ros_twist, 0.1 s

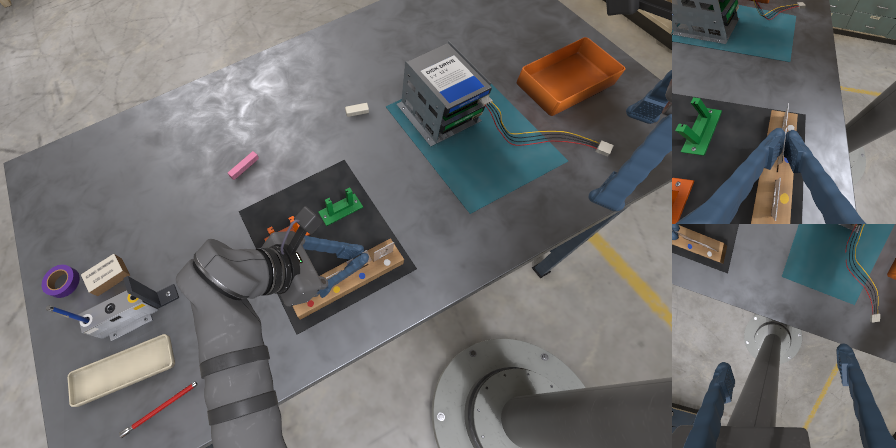R 327 -94 306, 0 0 -100, 19 -98 0, 124. L 534 154 89, -24 -70 -67, -95 32 0, 0. Camera 358 313 709, 35 -26 -90, -72 -69 -8

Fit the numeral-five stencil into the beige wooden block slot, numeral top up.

right_twist: {linear: {x: 0.000, y: 0.000, z: 0.000}, angular: {x: 0.00, y: 0.00, z: 0.00}}
right_gripper: {position: 0.124}
left_twist: {linear: {x: -0.002, y: 0.005, z: -0.018}, angular: {x: 0.00, y: 0.00, z: 0.00}}
left_gripper: {position: 0.000}
